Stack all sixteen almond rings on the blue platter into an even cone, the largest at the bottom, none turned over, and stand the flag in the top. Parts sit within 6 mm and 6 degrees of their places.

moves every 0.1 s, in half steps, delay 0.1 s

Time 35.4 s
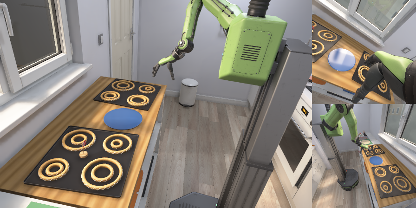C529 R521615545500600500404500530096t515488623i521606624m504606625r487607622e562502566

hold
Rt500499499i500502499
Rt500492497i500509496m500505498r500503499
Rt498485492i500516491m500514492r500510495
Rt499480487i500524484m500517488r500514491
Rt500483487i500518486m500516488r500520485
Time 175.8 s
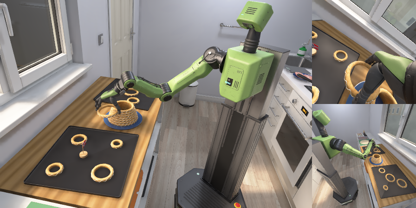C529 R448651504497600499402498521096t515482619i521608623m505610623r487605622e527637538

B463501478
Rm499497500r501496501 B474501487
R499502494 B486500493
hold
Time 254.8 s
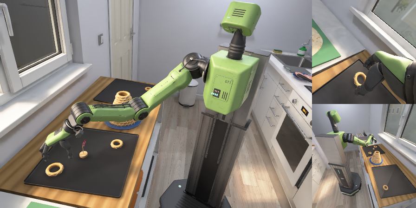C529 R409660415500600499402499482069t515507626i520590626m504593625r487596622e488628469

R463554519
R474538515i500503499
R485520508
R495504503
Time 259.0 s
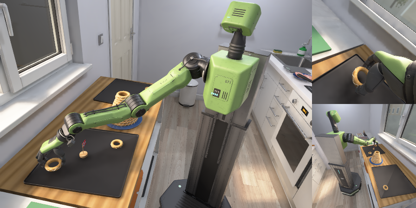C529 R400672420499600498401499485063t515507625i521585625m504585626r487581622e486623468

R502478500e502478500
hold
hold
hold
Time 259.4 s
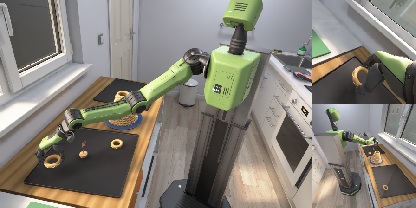C529 R401668420499600498401499485063t515507625i521585625m504585626r487581622e486619468

hold
Rt501509500
R505494497
R515486494
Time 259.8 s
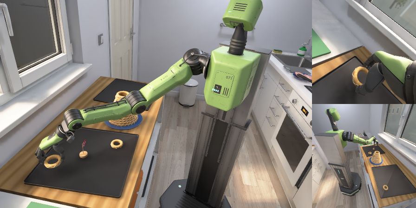C529 R401668420499600498401499485063t515507625i521585625m504585626r487581622e486619468

R528476490
R538464485500498500500
R549454480500494500500
R560444474502492500500
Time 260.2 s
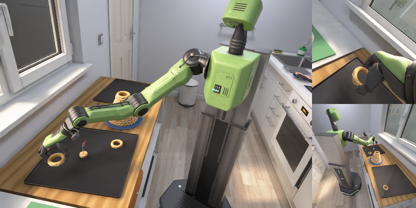C529 R407662418499600498401499484063t515507625i521585625m504585626r487581622e488623470

R569438471502490498500
R573436470502488498500
R573434470500484500500
R573434468500482500500
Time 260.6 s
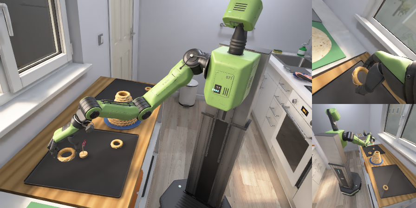C529 R422648412499600499403499475063t515507625i521585625m504585626r487581622e492628470

R569438469502482498500
R560444472502484498500
R552452477500484498500
R541464481500488498500
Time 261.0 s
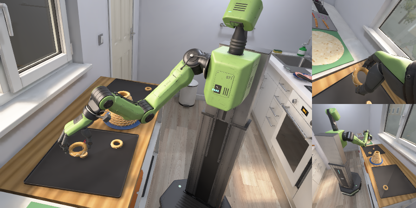C529 R436635406499600499407499463063t515507625i521585625m504585626r487581622e495629465

R526474487500492500500
R513488492500494500500
R505496497
R500500500500500498500
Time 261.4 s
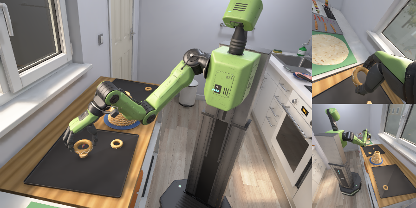C529 R441631404499600499409499458063t515507625i521585625m504585626r487581622e497629462

R500500500
B499500498
B493500489
B483500475
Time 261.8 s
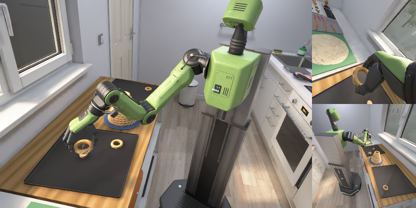C529 R441631405500600500409499459063t515507625i521585625m504585626r487581622e497629462

R501496506 B473501461
R503494510 B465502449
B459502441
B454503435
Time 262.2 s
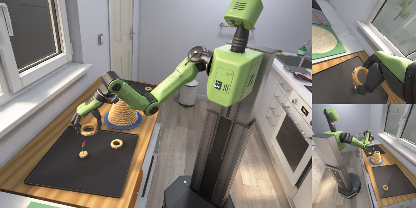C529 R439631437500600500404500471063t515507625i521585625m504585626r487581622e501628482

R502498500500500500500 B452503430
R502498502 B451503428
B452503430
B455503435
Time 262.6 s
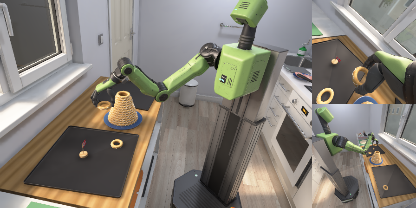C529 R447631488500600500400500492063t515507625i521585625m504585626r487581622e517628518

B461502443
B468502453
R499502496 B476501465
B485501480
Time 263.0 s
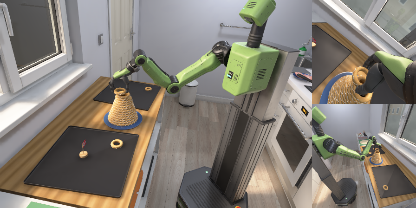C529 R461631525499600500400499509063t515507625i521585625m504585626r487581622e535628545

R497502495 B495501493
hold
hold
hold
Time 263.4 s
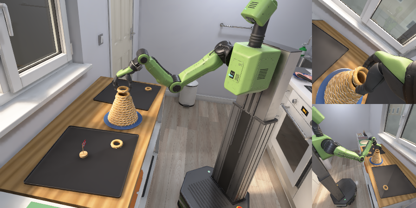C529 R462631529500600500401500511063t515507625i521585625m504585626r487581622e540629550

hold
hold
hold
hold
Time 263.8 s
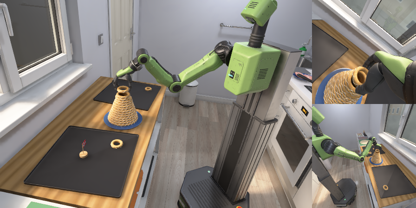C529 R463631530500600500401500511063t515507625i521585625m504585626r487581622e540628550

R500500498
hold
R502502500 B500500500
R500512500
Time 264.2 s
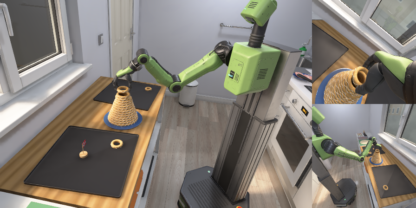C529 R463631529500600500401500511063t515507625i521585625m504585626r487581622e540628550

R500522500
R500524498
R500522498
hold
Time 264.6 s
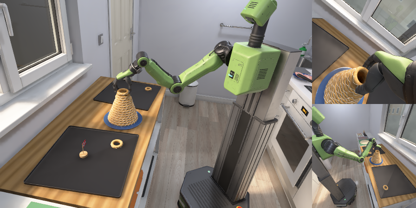C529 R463636529500600500401500511063t515507625i521585625m504585626r487581622e541630551

hold
R500500500
hold
Rt500507500i500496500m500498500
Rt500502500i500499500m500499500
Rt500499500i500501500m500501500r500501500
Rt500498500i500502500m500502500r500503500
Rt500497500i500504500m500504500r500504500
Rt500496500i500505500m500506500r500506500
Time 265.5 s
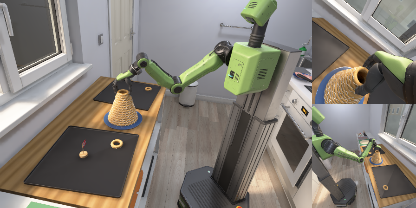C529 R463637529500600500401500511066t515505625i521587625m504587626r487582622e542631551

Rt500492500i500507500m500508500r500513500
Rt500495500
hold
hold
